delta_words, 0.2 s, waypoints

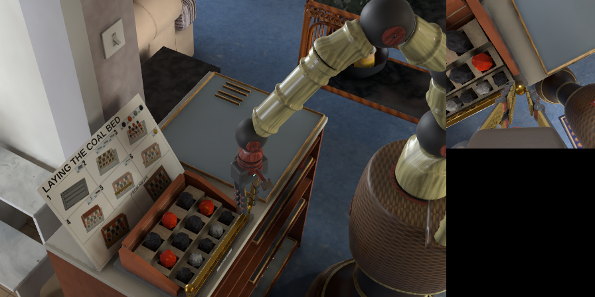R 81 1276 973, 1 100 1, 83 -1 56, 24. Base. Camera 1369, 1 73 68, 100 -1 0

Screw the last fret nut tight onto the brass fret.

R left 1 down 1 cw 50 tipleft 1 close 24 B501500500
